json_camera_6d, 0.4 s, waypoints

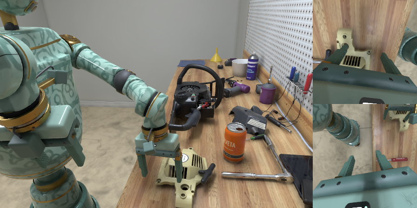R -179 105 390, 8 72 69, 100 -5 -5, 61. L 14 199 583, 12 95 30, -92 -1 40, 95. Camera 475, -6 -91 -41
{"right": {"position": [-0.179, 0.105, 0.390], "rotation": [0.000, -0.695, 0.719, 0.997, -0.054, -0.052], "gripper": 0.061}, "left": {"position": [0.014, 0.199, 0.583], "rotation": [-0.382, 0.324, -0.865, -0.916, -0.007, 0.402], "gripper": 0.095}}

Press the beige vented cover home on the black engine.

{"right": {"position": [-0.179, 0.105, 0.390], "rotation": [0.001, -0.695, 0.719, 0.997, -0.052, -0.052], "gripper": 0.061}, "left": {"position": [0.031, 0.222, 0.594], "rotation": [-0.368, 0.357, -0.859, -0.921, -0.012, 0.389], "gripper": 0.095}}
